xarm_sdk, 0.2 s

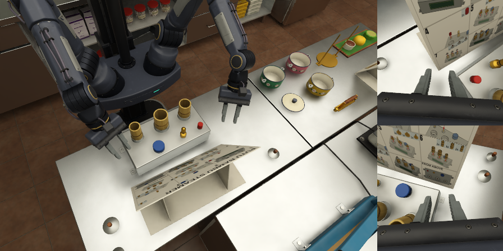R 496 -218 199, 47 17 -87, 34 -94 -1, 34. L 564 185 176, 40 -32 -86, -62 -78 0, 34. Base. Camera 861 -230 918, -41 31 -86, 52 85 6
right.set_servo_cartesian([496.2, -218.5, 198.7, -179.6, -29.9, 19.5])
right.set_gripper_position(264)
left.set_servo_cartesian([563.8, 185.0, 176.4, -179.9, -30.8, -38.6])
left.set_gripper_position(263)
base.move(0.0, 0.0, 0.0)

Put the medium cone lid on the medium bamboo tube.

right.set_servo_cartesian([496.3, -218.4, 198.6, -179.6, -29.8, 19.5])
left.set_servo_cartesian([598.9, 235.5, 161.5, -179.2, -31.6, -33.3])
base.move(0.0, 0.1, 0.0)
